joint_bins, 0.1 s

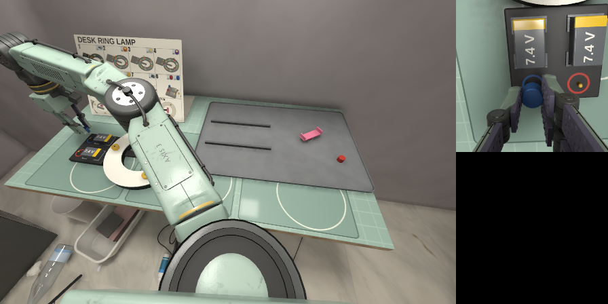R joints -29 102 -92 43 100 -98 -8, 651 534 84, -1 0 -100, -99 16 1, 20. Torso joints 586. Base. Head 3 52. Camera 231 4 508, 62 3 -79, 5 -100 0

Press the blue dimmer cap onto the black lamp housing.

126 128 128 125 127 128 127 22 128 128 128 128 128 128
